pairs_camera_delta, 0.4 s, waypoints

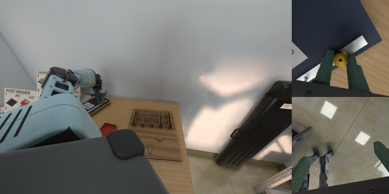R 506 299 -42, 0 84 54, 56 45 -70, 110. L -373 41 820, 1 84 54, 98 -10 15, 23. Base. Head 56 33. Camera 536, 0 -84 -54

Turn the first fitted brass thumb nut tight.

R: position x=+0 y=+0 z=+0 | L: position x=-1 y=+0 z=+0 grip=+15 | base forward=+0 left=+0 turn_left=+0.0
